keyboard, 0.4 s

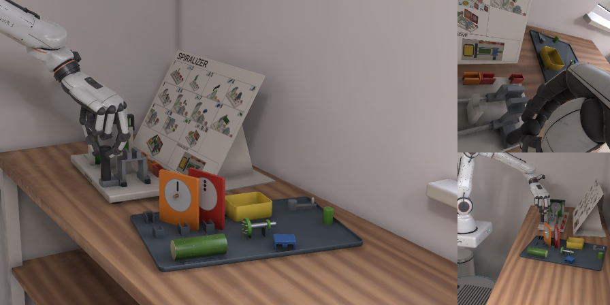R -293 513 1725, -1 100 0, 96 1 -29, 18, tips 20 47 176, 35 86 178, 9 86 178, -15 61 79, -31 59 72. Base. Camera 1450, 1 29 96, 100 -2 0

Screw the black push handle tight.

> z5 thumb -11 -26 7 index 3 12 4 middle 1 16 6
